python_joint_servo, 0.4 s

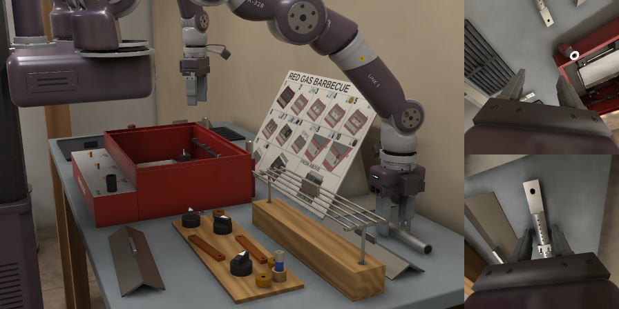R joints 14 86 16 36 0 42 80, 557 -316 17, -1 0 -100, 100 -7 -1, 40. L joints 29 38 27 93 0 23 109, 400 379 177, -1 0 -100, -67 -74 1, 64. Torso joints 853. Base. Camera -110 -1088 439, 37 89 -27, 92 -39 -2
right.servo_j([0.251, 1.498, 0.284, 0.629, -0.004, 0.735, 1.390])
right.gripper.move(0.040)
left.servo_j([0.512, 0.658, 0.467, 1.631, 0.000, 0.393, 1.894])
left.gripper.move(0.064)
torso.move(0.853)
base.move(0.000, 0.000, 0.000)

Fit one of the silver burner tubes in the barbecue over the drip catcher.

right.servo_j([0.251, 1.499, 0.283, 0.628, -0.005, 0.737, 1.391])
right.gripper.move(0.000)
